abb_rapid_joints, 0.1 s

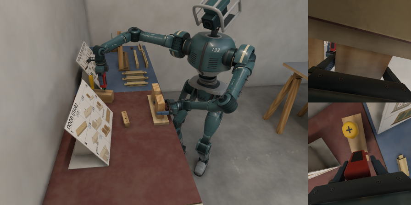R joints 111 66 -123 67 -78 82 -124, 478 -543 165, -1 -1 -100, -85 -52 1, 64. L joints 65 6 -126 98 -49 -69 -57, 401 -147 73, 70 -71 0, 71 70 0, 110. Torso joints 381. Base. Camera 1243 400 822, -68 -46 -58, -58 81 3
T_ROB_R: MoveAbsJ [110.8,66.3,-122.7,66.8,-77.5,81.5,-124.2], vmax, fine, tool0;
T_ROB_R: g_MoveTo 63.8;
T_ROB_L: MoveAbsJ [64.9,5.8,-126.1,97.7,-48.6,-68.6,-57.0], vmax, fine, tool0;
T_ROB_L: g_MoveTo 109.8;
Set_torso [381.0];
Set_base [0.0,0.0,0.0];

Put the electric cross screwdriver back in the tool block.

T_ROB_R: MoveAbsJ [114.2,66.4,-121.6,66.6,-78.2,86.0,-124.3], vmax, fine, tool0;
T_ROB_L: MoveAbsJ [67.8,7.8,-124.7,104.1,-45.8,-69.7,-60.5], vmax, fine, tool0;
Set_base [0.1,0.1,0.0];
